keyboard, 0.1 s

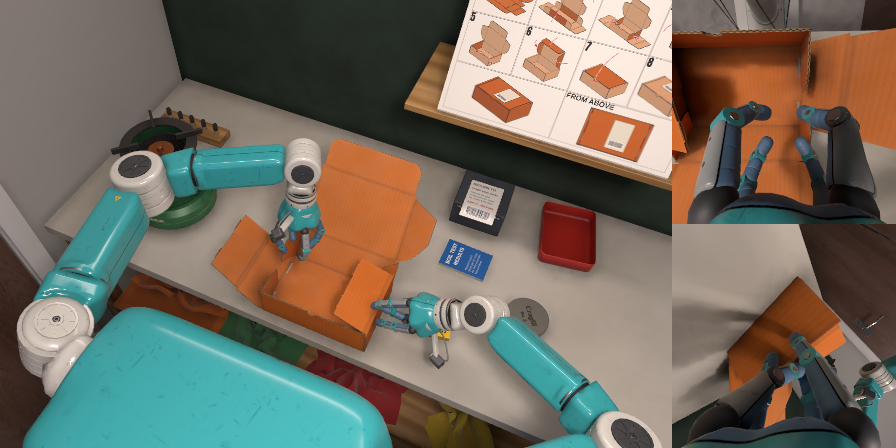R 115 1018 543, -74 60 31, -55 -80 25, 0, tips 0 21 111, 17 0 131, 0 28 132, -18 0 131. L -68 968 675, -8 98 -18, -94 -14 -32, 41, tips 0 27 123, 27 0 123, 0 -27 123, -28 0 123. Base. Camera 1945, 1 80 60, 100 -1 0

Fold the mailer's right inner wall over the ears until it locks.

L> a2 f2 w16 i1
